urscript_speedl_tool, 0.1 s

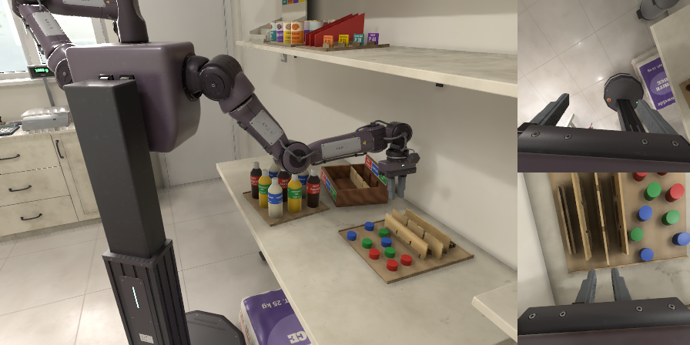R 439 540 943, 5 98 -17, -97 0 -26, 24. L -518 208 1358, 0 100 0, 97 0 -26, 110. Base. Camera 647, -2 42 91, 100 4 0

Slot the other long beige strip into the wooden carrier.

speedl(in_tool([0.197, 0.017, 0.071, 0.04, -0.06, -0.10]), a=5) # right
rq_move(200) # right
speedl(in_tool([0.000, 0.000, 0.000, 0.00, 0.00, 0.00]), a=5) # left
rq_move(0) # left
set_base([0.000, 0.000, 0.00])
